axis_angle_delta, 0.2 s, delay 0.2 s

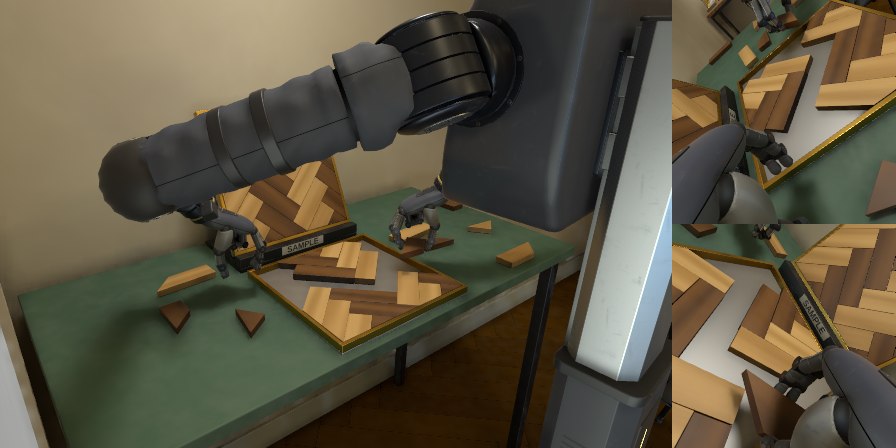R 344 -134 876, 0 -1 -100, 85 53 0, 39, tips 15 19 124, 24 73 125, 6 73 125, -10 42 56, -22 42 51. L 509 206 874, 0 0 -100, 10 99 0, 50, tips 15 -14 124, 24 -79 125, 7 -80 125, -10 -40 66, -21 -39 60. Base. Camera -254 657 1339, 67 -63 -39, -68 -73 1

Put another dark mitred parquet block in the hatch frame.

right position: -0.3 0.2 -0.2; rotation: 0.00 0.02 1.00 32.8; gripper: 2.4; thumb: 0.1 1.5 -0.3; index: -0.1 -0.8 -0.2; middle: 0.0 -0.7 -0.2; ring: 0.0 0.0 0.0; little: 0.0 0.0 0.0
left position: 3.0 4.4 -0.5; rotation: 0.32 0.00 0.95 1.6; gripper: 5.1; thumb: 0.0 0.0 0.0; index: 0.0 0.0 0.0; middle: 0.0 0.0 0.0; ring: 0.0 0.0 0.0; little: 0.0 0.0 0.0
base: 0.0 0.0 0.0
